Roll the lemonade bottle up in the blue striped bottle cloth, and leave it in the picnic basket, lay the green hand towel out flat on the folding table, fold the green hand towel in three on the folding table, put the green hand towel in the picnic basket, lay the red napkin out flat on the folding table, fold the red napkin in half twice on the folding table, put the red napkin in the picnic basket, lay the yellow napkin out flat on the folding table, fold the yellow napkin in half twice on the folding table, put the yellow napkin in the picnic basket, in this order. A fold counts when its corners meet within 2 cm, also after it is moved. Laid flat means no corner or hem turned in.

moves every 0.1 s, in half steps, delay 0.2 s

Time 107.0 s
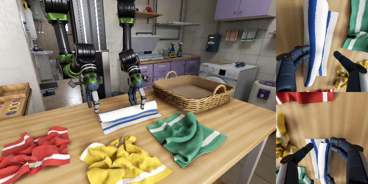C521 R456577390500600500450500587044t500469645i512530647m488530646e397554468 L503583410507599488550486415062t500540645i512461647m488461647e484552515

hold
hold
L503498493
L508496487
L511496482
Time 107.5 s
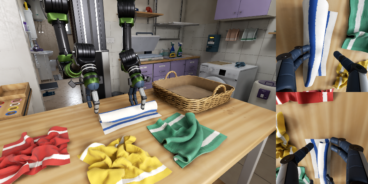C521 R456577390500600500450500587044t500469645i512530647m488530646e397554468 L504583410507599488550486415062t500540645i512461647m488461647e484552515

L513498480
L515500479
L514498477
L513498478
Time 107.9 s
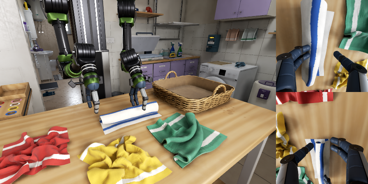C521 R456577390500600500450500587044t500469645i512530647m488530646e397554468 L505583407507599488550486415062t500540645i512461647m488461646e484552512

L513500478
L513500478
L513502480
L515506479
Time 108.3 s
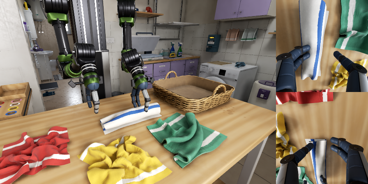C521 R456577390500600500450500587044t500469645i512530647m488530646e397554468 L508582403507599488550486415062t500540645i512461647m488461646e485550508

L515508479i500499500
L515510479
L513512482i500498501
Li500498501m500499501
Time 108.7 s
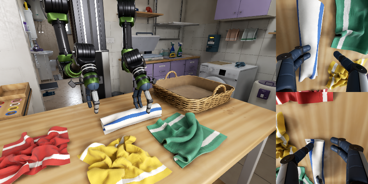C521 R456577390500600500450500587044t500469645i512530647m488530646e397554468 L510582399506599488550486415060t500540645i512462646m488462646e486549505

L505512495m500498501
Li500497501
hold
Li500495501m500496501
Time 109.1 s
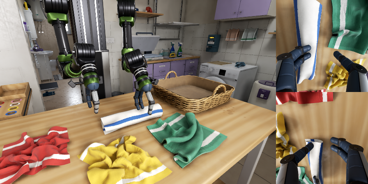C521 R456577390500600500450500587044t500469645i512530647m488530646e397554468 L511582396506599488551487415059t500540645i512463646m488463646e487548502

Li500495502m500495501
Li500494502
L499504506m500494501
L499496506i500493501
L497490509i500493501m500494501
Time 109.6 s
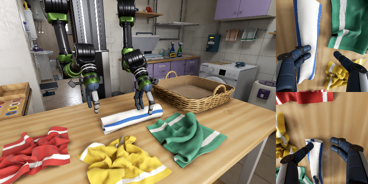C521 R456577390500600500450500587044t500469645i512530647m488530646e397554468 L511582396506599488551487415060t500540645i512463646m488463647e487548502

L496484511
L487480522m500499500
L480478536i500502499m500503499
L475488545i500504499
